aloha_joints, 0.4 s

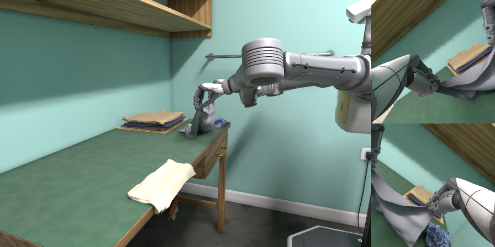R joints 62 47 -63 122 9 -83 81, 691 -89 976, 52 4 -86, 85 6 52, 0, tips 18 49 135, 27 58 137, 7 55 136, -12 51 131. L joints 86 60 -96 125 12 -72 107, 690 119 976, 52 -3 -85, -85 5 -52, 0, tips 17 -43 133, 26 -54 136, 6 -48 134, -11 -51 131. Torso joints 609. Base. Camera 335 1139 1171, 37 -90 -25, -93 -38 -1
[1.508, 1.047, -1.672, 2.183, 0.202, -1.258, 1.875, 0.00, 0.017, -0.043, 0.133, 0.026, -0.054, 0.136, 0.006, -0.048, 0.134, -0.011, -0.051, 0.131, 1.080, 0.812, -1.095, 2.133, 0.160, -1.446, 1.418, 0.00, 0.018, 0.049, 0.135, 0.027, 0.058, 0.137, 0.007, 0.055, 0.136, -0.012, 0.051, 0.131, 0.609, 0.000, 0.000, 0.000]

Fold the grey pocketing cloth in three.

[1.632, 1.105, -1.641, 2.150, 0.420, -1.177, 1.776, 0.00, 0.022, -0.082, 0.111, 0.017, -0.028, 0.122, 0.005, -0.038, 0.128, -0.011, -0.051, 0.132, 1.206, 0.797, -1.029, 2.078, 0.357, -1.489, 1.354, 0.00, 0.024, 0.093, 0.108, 0.018, 0.028, 0.122, 0.005, 0.042, 0.128, -0.012, 0.051, 0.131, 0.610, 0.000, 0.000, 0.000]
